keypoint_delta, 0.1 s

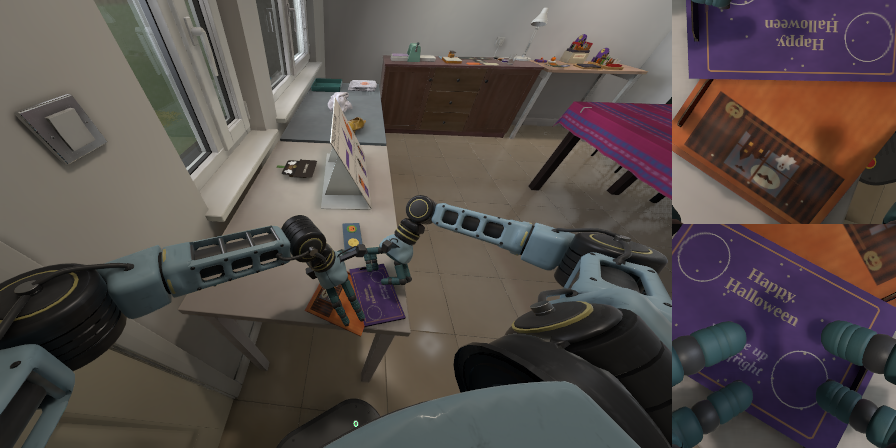R 112 547 320, -47 78 -41, -66 0 75, 34, tips 19 -25 109, 19 25 109, -19 25 109, -19 -25 109. L 25 516 285, 39 92 8, 20 0 -98, 112, tips 19 91 116, 19 -89 117, -19 -90 117, -19 89 117. Base. Head -25 46. Camera 574, 0 72 70, 100 0 0

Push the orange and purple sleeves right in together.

R500500500497500503503500497t500500500i500500500m500500500r500500500 L500500500t500503497i500494496m500495496r500506496 B500500500 E500500
